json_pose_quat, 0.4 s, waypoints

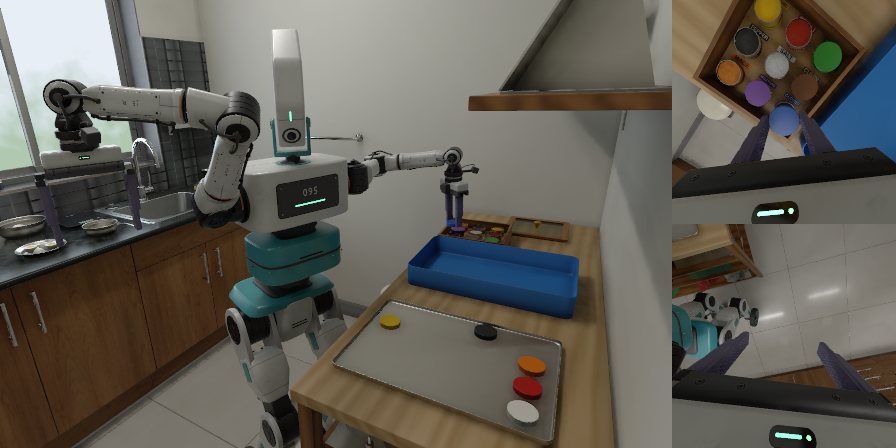R 138 -507 359, 0 0 -100, 0 -100 0, 128. L 139 675 109, 3 7 -100, 92 -38 0, 56. Base. Camera 1034 -586 614, -76 57 -32, 61 79 -3
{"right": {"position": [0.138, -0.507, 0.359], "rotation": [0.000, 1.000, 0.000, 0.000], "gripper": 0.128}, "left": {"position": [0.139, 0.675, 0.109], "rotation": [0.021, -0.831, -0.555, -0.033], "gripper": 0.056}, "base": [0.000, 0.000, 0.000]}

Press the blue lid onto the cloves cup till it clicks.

{"left": {"position": [0.140, 0.676, 0.080], "gripper": 0.046}}
